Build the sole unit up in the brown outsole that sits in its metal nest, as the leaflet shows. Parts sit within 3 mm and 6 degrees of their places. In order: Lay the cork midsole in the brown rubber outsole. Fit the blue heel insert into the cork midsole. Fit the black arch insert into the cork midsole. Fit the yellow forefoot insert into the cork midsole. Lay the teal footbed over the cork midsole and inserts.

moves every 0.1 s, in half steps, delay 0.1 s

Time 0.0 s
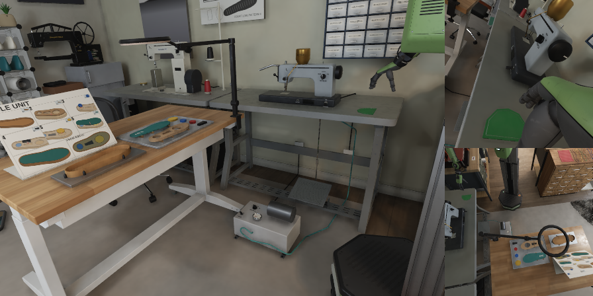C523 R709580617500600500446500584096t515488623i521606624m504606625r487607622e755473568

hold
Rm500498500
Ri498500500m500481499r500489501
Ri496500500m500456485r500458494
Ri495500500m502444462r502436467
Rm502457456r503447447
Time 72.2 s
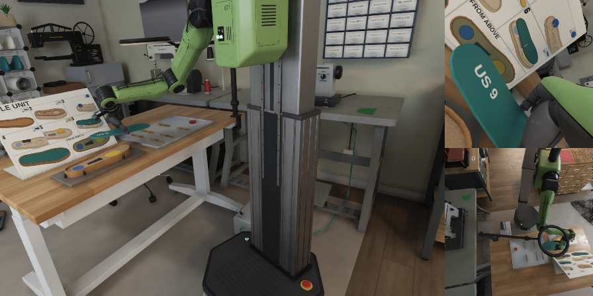C523 R381592538529588537428495569054t515499625i515592627m506545563r490542556e444543543

B500500560
B500500550
R502500501 B500500538
B500500524
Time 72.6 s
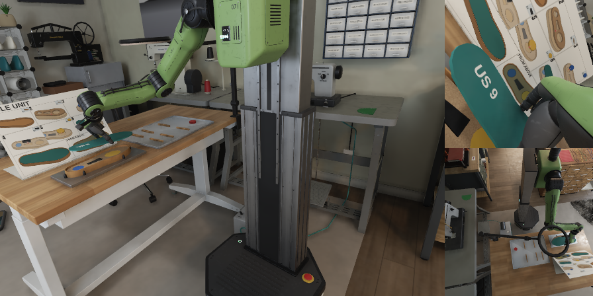C523 R375592511523588541417495556054t515499625i515592627m506545563r490542556e436543529

R501500502
R499500502500502500500
hold
hold
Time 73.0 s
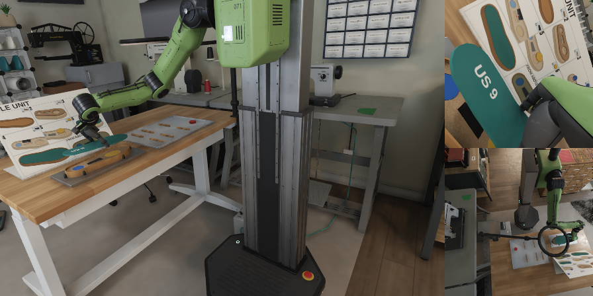C523 R374592507522588542416495554054t515499625i515592627m506545563r490542556e435543528

hold
R499514496498500499500
R500530494494498498500
R498540493492498498500
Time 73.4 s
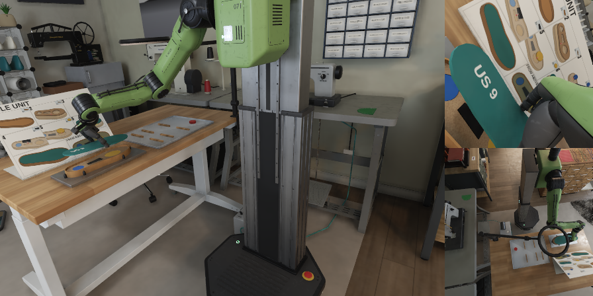C523 R374594507523589541416497554054t515499625i515592627m506545563r490542556e436544527

R498542493492498498500
R500534494
R501524498496500499500
hold
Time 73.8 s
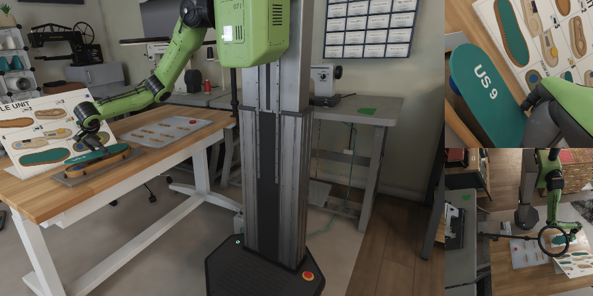C523 R374603506524590537415501553054t515499625i515592627m506545563r490542556e438546525

R501504498
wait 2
R500498500
hold
R500498500
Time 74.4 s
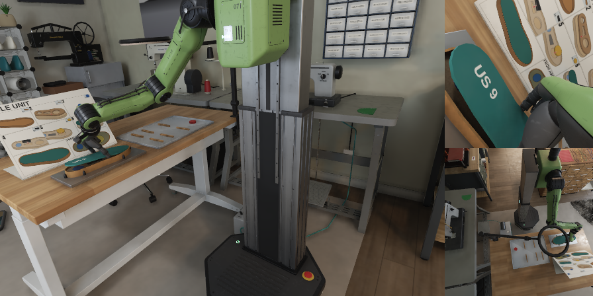C523 R374603506524590536415501553054t515499625i515592627m506545563r490542556e438546525

R499498498
hold
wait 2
R502498501t501509501i500495501
Rt500499500i500501500
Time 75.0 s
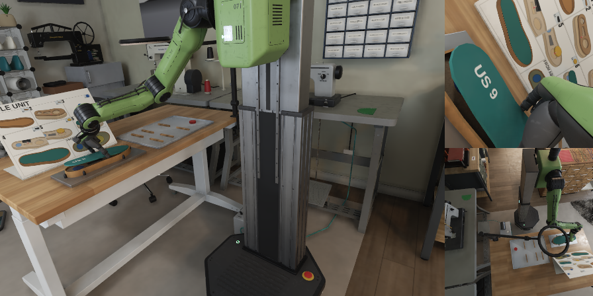C523 R373603505524590536415501553054t515499625i515592627m506545563r490542556e438546525

R500496500t500499500i500502500
R500492500t500497500i500502499
R502472499503498503500t500497500i500502499
R509450498505496504500t500492499i500505499m500499503r500499502
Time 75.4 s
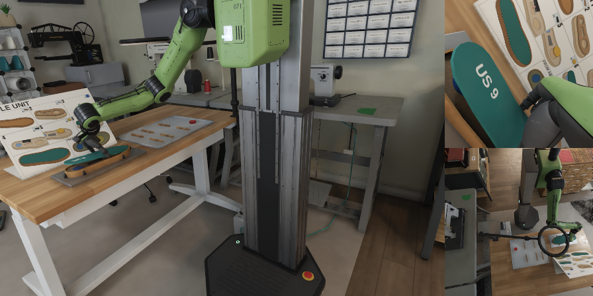C523 R373602506523590537415500553057t515496625i515592627m506545563r490542556e437546526

R526430497508490509500t500493499i500510498m500499507r500499505
R545420495509480511500t500494499i500511497m500499508r500497506
R558420494509474513500i500508497m500499507r500498506
R560428495506472514500i500506498m500500505r500499505
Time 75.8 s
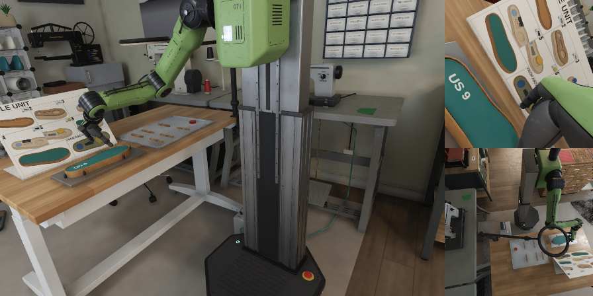C523 R381584505510589545409490541068t515489623i515600626m506543571r490540562e438540537

R549446496503476509500
R535464496503482505500i500505498r500501502
R516482496m500500501
R505494497r500500501
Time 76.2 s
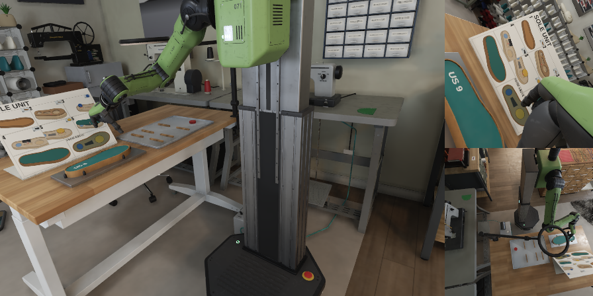C523 R389575504498588547405483528069t515488623i515601625m506543574r490540565e439534545

R500500500500500500500
hold
hold
hold
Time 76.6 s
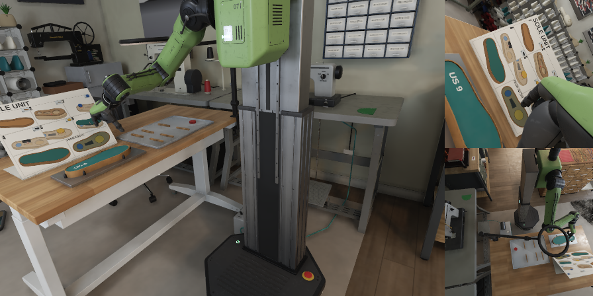C523 R389575504498588547405483528069t515488623i515601625m506543574r490540566e439534545

hold
hold
hold
hold
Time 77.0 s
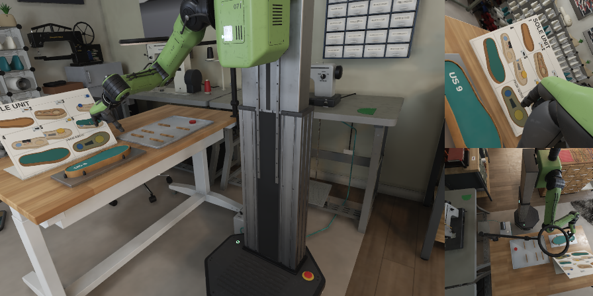C523 R389576504498588547405483528069t515488623i515601625m506543574r490540566e439534545

hold
hold
hold
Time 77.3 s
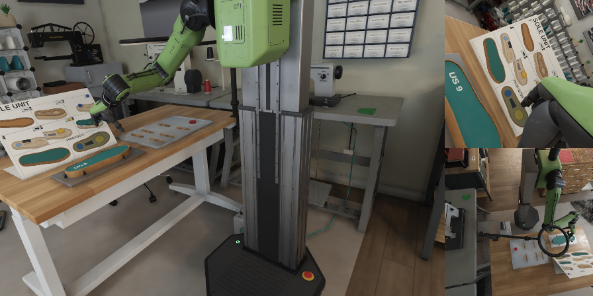C523 R389576504498588547405483528069t515488623i515601625m506543574r490540566e439534545

hold
hold
hold
hold
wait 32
done
